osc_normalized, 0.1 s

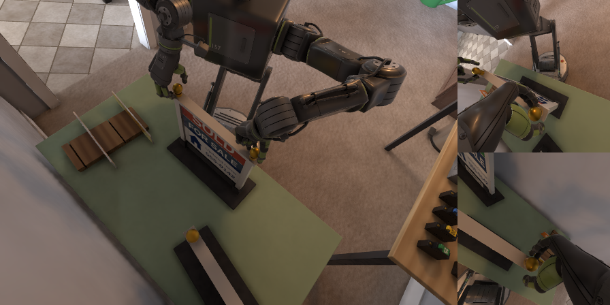R 338 -73 382, -33 11 -94, 88 -32 -35, 42, tips 15 17 125, 23 74 126, 7 74 125, -10 42 61, -22 41 55. L 441 223 378, 27 22 -94, 72 60 35, 42, tips 15 -17 125, 24 -74 126, 6 -74 126, -10 -42 60, -22 -41 55. Base. Camera 756 210 961, -43 -8 -90, -38 92 10

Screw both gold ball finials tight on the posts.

[-0.003, 0.002, 0.001, 0.006, -0.002, 0.335, 0.14, 0.000, 0.000, 0.000, 0.000, 0.000, 0.000, 0.000, 0.000, 0.000, 0.000, 0.000, 0.009, 0.000, 0.000, 0.000, 0.000, 0.000, 0.000, 0.002, 0.001, 0.336, 0.13, 0.000, 0.000, 0.000, 0.000, 0.000, 0.000, 0.000, 0.000, 0.000, 0.000, 0.000, 0.008, 0.000, 0.000, 0.000, 0.000, 0.000, 0.000]
